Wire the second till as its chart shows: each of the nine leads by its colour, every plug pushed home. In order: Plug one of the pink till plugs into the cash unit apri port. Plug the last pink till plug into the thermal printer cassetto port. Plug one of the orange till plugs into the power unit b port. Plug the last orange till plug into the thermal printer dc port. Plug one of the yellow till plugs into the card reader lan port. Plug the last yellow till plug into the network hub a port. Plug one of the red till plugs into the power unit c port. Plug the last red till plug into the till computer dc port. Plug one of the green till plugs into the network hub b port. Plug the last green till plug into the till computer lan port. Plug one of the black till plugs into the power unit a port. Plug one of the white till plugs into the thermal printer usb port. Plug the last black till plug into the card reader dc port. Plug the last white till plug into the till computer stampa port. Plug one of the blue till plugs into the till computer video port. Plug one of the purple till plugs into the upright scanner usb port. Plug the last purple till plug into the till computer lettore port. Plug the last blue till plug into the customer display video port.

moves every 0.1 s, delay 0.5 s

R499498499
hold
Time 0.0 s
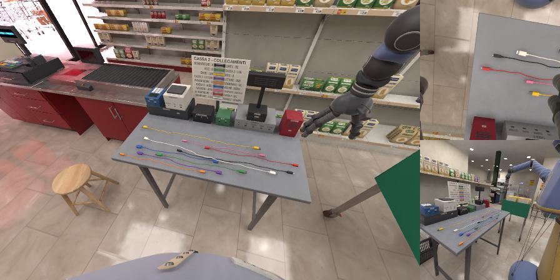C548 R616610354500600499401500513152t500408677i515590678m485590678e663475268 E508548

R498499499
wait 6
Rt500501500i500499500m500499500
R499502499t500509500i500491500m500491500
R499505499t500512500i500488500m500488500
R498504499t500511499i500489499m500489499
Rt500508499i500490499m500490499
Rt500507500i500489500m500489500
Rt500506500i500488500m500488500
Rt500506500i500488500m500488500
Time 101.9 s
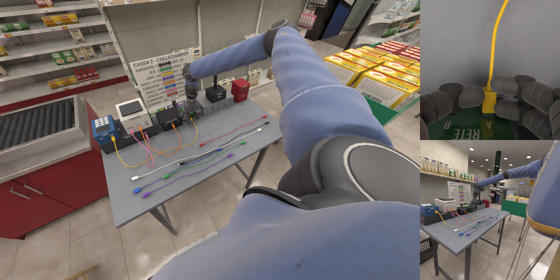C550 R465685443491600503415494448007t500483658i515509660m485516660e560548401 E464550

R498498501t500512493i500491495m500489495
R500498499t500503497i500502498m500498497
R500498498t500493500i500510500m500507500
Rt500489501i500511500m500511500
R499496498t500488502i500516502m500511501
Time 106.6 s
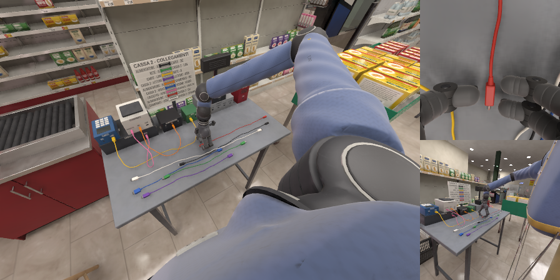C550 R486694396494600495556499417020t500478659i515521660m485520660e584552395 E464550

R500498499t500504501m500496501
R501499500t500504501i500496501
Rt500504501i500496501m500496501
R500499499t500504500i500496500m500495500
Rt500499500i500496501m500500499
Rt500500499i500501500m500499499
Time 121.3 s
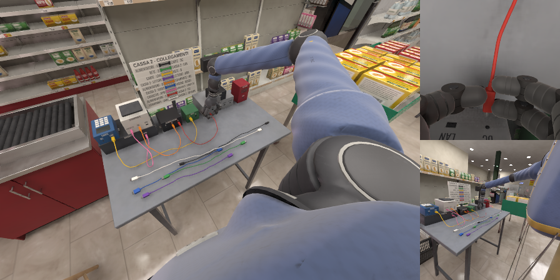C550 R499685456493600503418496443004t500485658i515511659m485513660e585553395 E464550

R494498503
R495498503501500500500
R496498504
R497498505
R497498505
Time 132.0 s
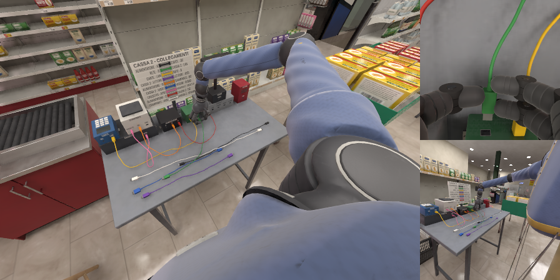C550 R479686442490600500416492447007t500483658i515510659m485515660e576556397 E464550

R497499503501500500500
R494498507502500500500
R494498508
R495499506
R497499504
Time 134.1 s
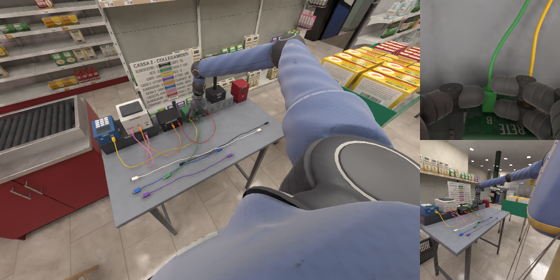C550 R474686451489599502416492446007t500483658i515510659m485515660e570557400 E464550

R500499499501500500500t500502498i500503499m500499497
Rt500491500i500514501m500509499
R500498499t500487502m500511500
R499496498t500486503i500516502m500514501
R499494496t500493501i500509501m500514502
R500488494m500512502e497494502
R504482491t500501499m500508501
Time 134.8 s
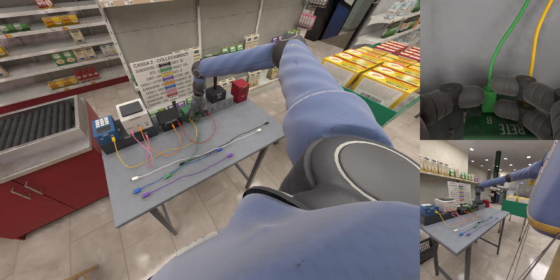C550 R474686450488599503417492445009t500483658i515512659m485516660e572557399 E464550

R508477485t500501499m500500501
R513476478m500496500
R518478468499496500500
R521482460499492499500m500497499
R516488450500484499500
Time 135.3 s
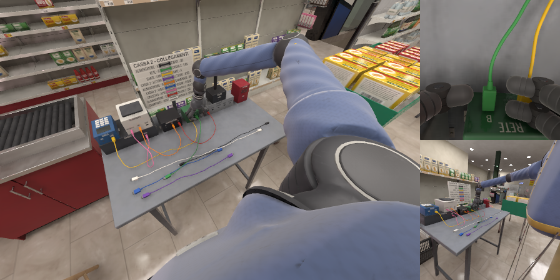C550 R475683449489599504416493446039t500469659i515528660m485532660e574554398 E464550

R506494442500476499500m500499500e518495493
R491498439500473499500e502495499
R478500440500472498500e487498506
R470502441500472498500e476500509
R467503442500472499500e472500510
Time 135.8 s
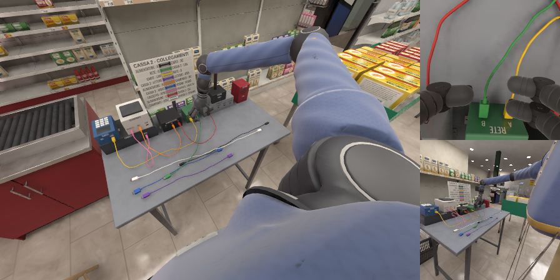C550 R483673433489599503421493439037t500470658i515529660m485529660e590550393 E464550

R468503442500472500500e469502509
R468500442500472500500e467501510
R468501442501472500500e460504509
R468502442501473500500e457504509
R469502443500473500500e454505507
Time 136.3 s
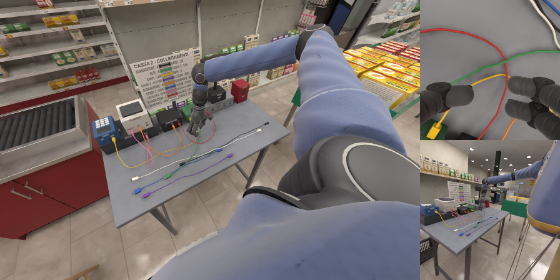C550 R475673402490600500461496408036t500470658i515529660m485529660e582549396 E464550

R468500445500473501500e453503506
R471503448500475500500e454505505
R474503453500478500500e456504503
R479507461500481501500
R484511469500485501500
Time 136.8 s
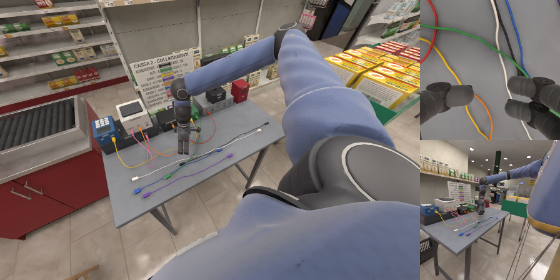C550 R459675371492600497512498401036t500470658i515529660m485529660e559550401 E464550

R491514480500490501500
R495515490500495500500
R498509496500498500500
R499502498
hold
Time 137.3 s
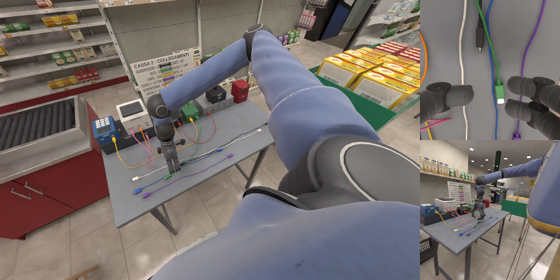C550 R446678347493600495552499414036t500470658i515529660m485529660e537553402 E464550

hold
R499506497500499500500t500504500i500495500m500495500
R498514497500498500500
R498518497500497500500t500504500i500495500m500495500e496511499
R499517498t500503500i500497500m500496500
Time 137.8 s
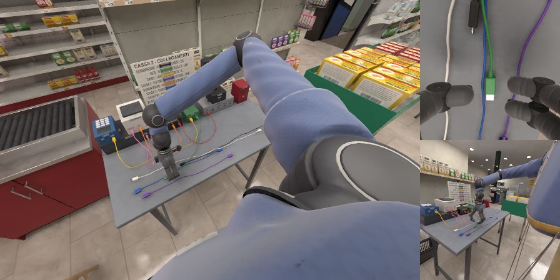C550 R444684343493600494558499418036t500470658i515529660m485529660e533556402 E464550

R499513498501499500500
R500509498t500499499i500498499m500498499
R500505498t500502498i500496498m500496498
R501501497t500499500i500499500m500499500
R503499495500498500500t500502500i500498500m500498500
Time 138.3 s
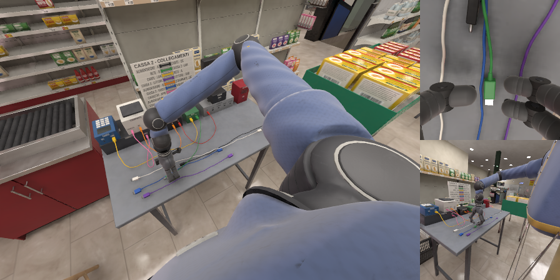C550 R443689343494600494560499420027t500474659i515524660m485524660e531560401 E464550

R505499493500496500500t500501501i500502501m500502501
R505499492500495500500
R505499492500495500500
R503502494500497500500
R500504498
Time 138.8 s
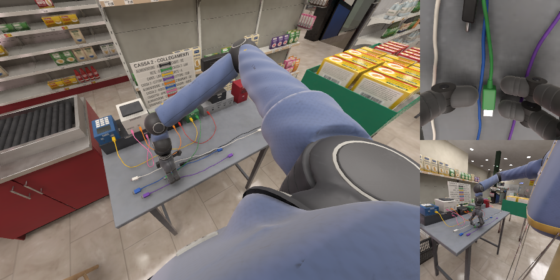C550 R444693342494600494561499421023t500475658i515521659m485520659e530562401 E464550

R499503499
hold
hold
R499498502i500499501
R499495505
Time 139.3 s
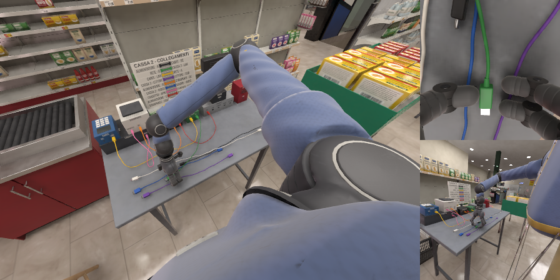C550 R446694339494600494567499425023t500476658i515522660m485522660e531563401 E464550

R499496504i500499501
R498497502
R497498502500502500500
R496499502500503500500
R498502501
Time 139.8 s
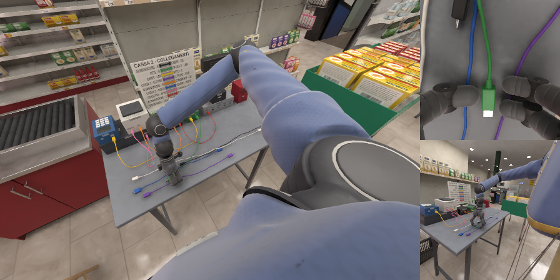C550 R446693341494600494567499425023t500477658i515522660m485522660e531562401 E464550

R500504499
R500503499
hold
Rt500500501i500501500
hold
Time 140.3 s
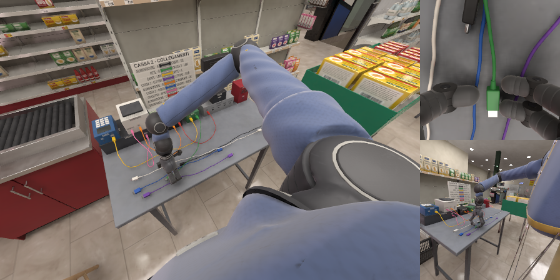C550 R444693342494600493565499424023t500477658i515522661m485522660e531562401 E464550

Rt500503501i500496500m500496500
Rt500504501i500495500m500495500
R501501498m500495500
Rt500503501i500495500m500495500
Rt500502501i500495500m500495500
Rt500497501i500495500m500501500
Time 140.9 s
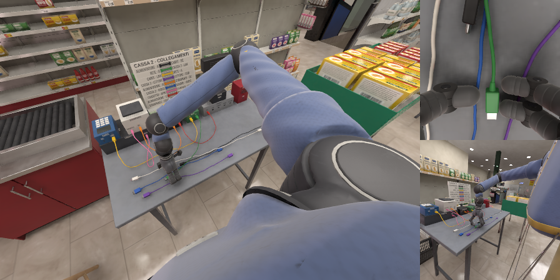C550 R444694343494600494565499424021t500477658i515521660m485521660e531563401 E464550

Ri500495500m500501500
Ri500495500
Ri500495500
Rt500502501i500499500m500498499
Rt500508498i500496497m500493497
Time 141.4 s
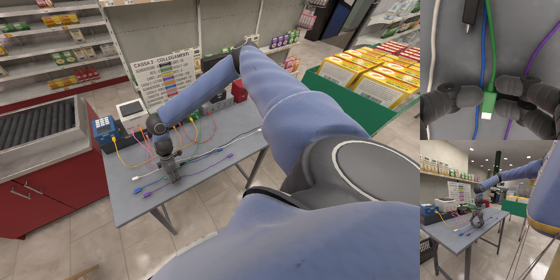C550 R444694342494600494565499424011t500481658i515513660m485516661e532563401 E464550

Rt500512495i500492495m500489495
Rt500513494i500490494m500488494
hold
hold
Rt500512495i500490495
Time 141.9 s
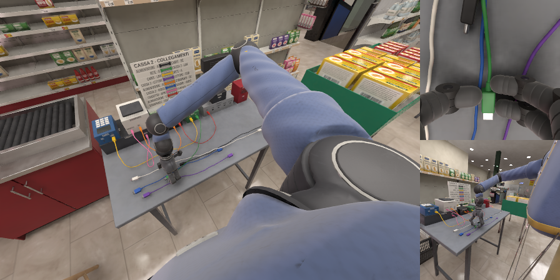C550 R444694342494600494565499424010t500481657i515510660m485516660e531563401 E464550

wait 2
R500495499e501496500
R500487499e503490501
R502477501500503500500e509484502
R506470506500507500500t500513494i500489494m500488494
R514471516500511500500
R523476526500515499500
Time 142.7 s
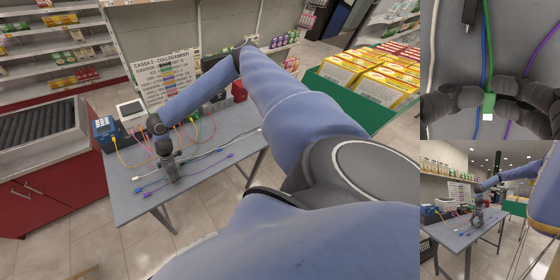C550 R444694342494600494565499424007t500482657i515509660m485515660e531562401 E464550

R531484536499518499500
R536492544499520499500e560493497
R539497548499522499500e561495494
R539498548500522499500e559497492
R540499548500522499500e555499489
